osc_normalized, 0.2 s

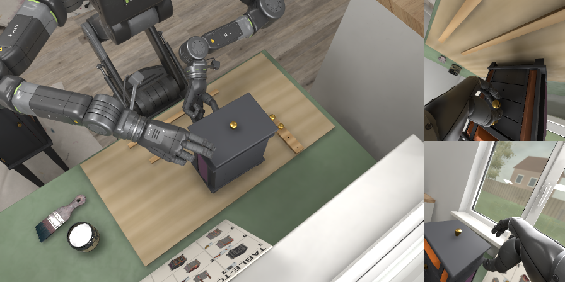R 619 -189 1088, 35 50 -79, 79 29 53, 60, tips 15 9 125, 24 84 125, 7 84 126, -10 40 66, -22 39 59. L 531 -70 936, 100 -2 2, 0 70 72, 20, tips 15 -28 124, 24 -64 126, 6 -63 125, -10 -43 56, -22 -40 53. Base. Camera 926 -383 1887, -34 26 -90, 59 80 1

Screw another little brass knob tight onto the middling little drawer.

[0.000, 0.000, 0.000, 0.000, 0.000, 0.000, -0.26, 0.000, 0.000, 0.000, 0.000, 0.000, 0.000, 0.000, 0.000, 0.000, 0.000, 0.000, 0.000, 0.000, 0.000, 0.000, -0.002, 0.001, 0.005, -0.619, 0.031, 0.016, 0.58, 0.000, 0.000, 0.000, -0.006, 0.000, 0.000, 0.000, -0.006, 0.006, 0.001, 0.005, 0.022, 0.001, 0.003, 0.012, 0.000, 0.000, 0.000]
